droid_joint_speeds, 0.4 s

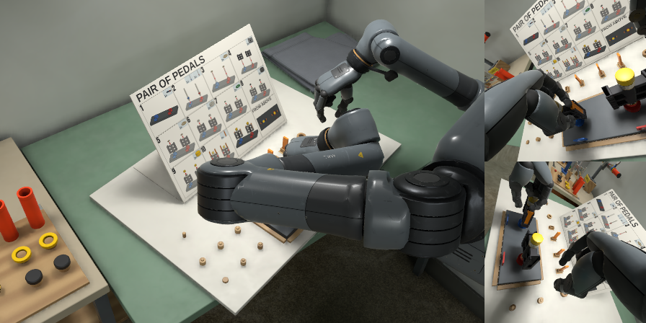R joints 5 40 -9 128 58 -82 -17, 482 -194 175, 0 1 -100, 59 81 1, 14, tips 17 25 124, 25 67 125, 6 44 75, -13 40 67. L joints 73 41 -97 131 32 -96 127, 427 -3 149, 2 -1 -100, -97 -25 -2, 8, tips 17 -29 123, 25 -61 124, 6 -44 75, -13 -41 67. Torso joints 719. Base. Camera -33 740 1045, 46 -54 -71, -75 -66 0

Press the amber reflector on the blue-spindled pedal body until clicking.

[-0.01, 0.00, 0.00, 0.02, 0.00, 0.00, 0.01, 0.86, 0.000, 0.000, 0.000, 0.000, 0.000, 0.000, 0.000, 0.000, 0.000, 0.000, 0.000, 0.000, 0.07, 0.03, 0.04, 0.07, 0.09, -0.04, 0.01, 0.89, 0.000, 0.000, 0.000, 0.000, -0.003, 0.000, 0.000, 0.000, 0.000, 0.000, 0.000, 0.000, 0.000, 0.000, 0.000, 0.000]
